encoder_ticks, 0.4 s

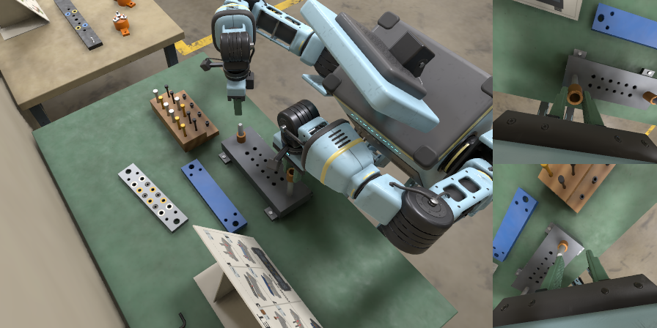R joints 154 72 -96 126 -67 104 -84, 373 -328 171, 0 0 -100, -64 -77 0, 42. L joints 144 4 -89 96 113 -90 91, 400 -60 159, 0 0 -100, -1 -100 0, 27. Torso joints 342. Base. Camera 816 336 1028, -32 -47 -82, -80 60 -3
3804,2866,958,3482,1291,3234,1093,42,3692,2099,1036,3142,3334,1020,3088,27,342,0,0,2048

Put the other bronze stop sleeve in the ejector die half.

3804,2866,958,3483,1291,3234,1093,42,3675,2100,1024,3155,3316,1035,3095,0,342,0,0,2048
